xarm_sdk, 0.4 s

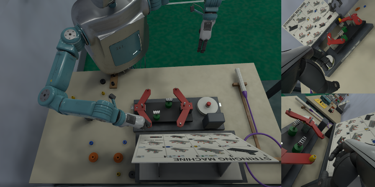R 577 -208 212, 0 4 -100, 70 71 2, 19, tips 17 23 106, 17 71 108, 6 44 74. L 427 300 264, 0 0 -100, -73 69 0, 40, tips 15 -19 124, 24 -74 125, 6 -74 125. Base. Camera 816 -279 972, -43 20 -88, 56 82 -9
right.set_servo_cartesian([577.2, -207.9, 211.7, 178.7, -1.6, 135.4])
right.set_gripper_position(171)
right.move_thumb(17.3, 23.1, 106.3)
right.move_index(17.1, 71.1, 108.0)
right.move_middle(6.4, 43.7, 74.1)
left.set_servo_cartesian([426.9, 300.2, 264.1, -179.8, 0.0, -133.3])
left.set_gripper_position(354)
left.move_thumb(15.3, -19.1, 124.1)
left.move_index(23.7, -73.9, 125.5)
left.move_middle(6.5, -74.4, 125.4)
base.move(0.0, 0.0, 0.0)

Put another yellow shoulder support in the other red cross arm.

right.set_servo_cartesian([577.0, -303.9, 178.8, 179.1, -1.9, 133.7])
right.set_gripper_position(167)
right.move_thumb(17.2, 23.0, 106.3)
right.move_index(17.2, 71.1, 108.0)
right.move_middle(6.4, 43.5, 73.7)
left.set_servo_cartesian([426.9, 299.9, 264.2, -179.8, 0.1, -133.3])
left.set_gripper_position(356)
left.move_thumb(15.4, -18.9, 124.1)
left.move_index(23.7, -74.2, 125.3)
left.move_middle(6.5, -74.2, 125.6)
base.move(-0.2, 0.0, 0.0)
